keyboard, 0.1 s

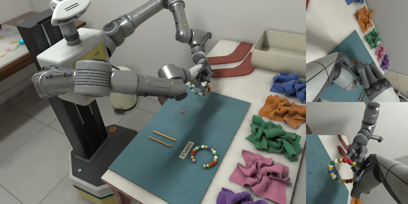R 173 666 863, 65 76 -4, 42 -31 85, 9, tips 17 33 122, 18 69 124, 7 47 79, -11 43 71. L 135 648 891, -45 7 -89, -55 -81 21, 1, tips 17 -38 134, 17 -63 135, 7 -49 68, -11 -47 60. Camera 786, -7 65 76, 99 11 0

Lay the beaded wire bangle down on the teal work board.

R> w1 k1 x7 index 0 -1 0 L> x1
